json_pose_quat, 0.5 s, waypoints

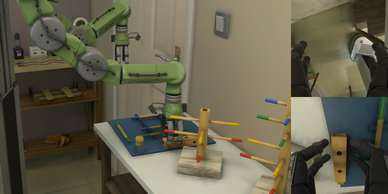R 541 -29 42, 0 -1 -100, -24 97 -1, 42, tips 18 -29 147, 18 29 147, -18 29 147, -18 -29 147. L 332 478 187, 0 0 -100, 13 -99 0, 126, tips 18 74 147, 18 -74 147, -18 -74 147, -18 74 147. Base. Camera 414 -1392 712, 2 94 -35, 100 -1 3
{"right": {"position": [0.541, -0.029, 0.042], "rotation": [0.000, 0.118, -0.993, 0.004], "gripper": 0.042, "thumb": [0.018, -0.029, 0.147], "index": [0.018, 0.029, 0.147], "middle": [-0.018, 0.029, 0.147], "ring": [-0.018, -0.029, 0.147]}, "left": {"position": [0.332, 0.478, 0.187], "rotation": [0.001, -0.998, -0.067, 0.000], "gripper": 0.126, "thumb": [0.018, 0.074, 0.147], "index": [0.018, -0.074, 0.147], "middle": [-0.018, -0.074, 0.147], "ring": [-0.018, 0.074, 0.147]}, "base": [0.000, 0.000, 0.000]}

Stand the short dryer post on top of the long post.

{"right": {"position": [0.541, -0.029, 0.028], "rotation": [0.001, 0.118, -0.993, 0.001], "gripper": 0.041, "thumb": [0.018, -0.028, 0.147], "index": [0.018, 0.028, 0.147], "ring": [-0.018, -0.028, 0.146]}, "left": {"position": [0.332, 0.477, 0.187]}}
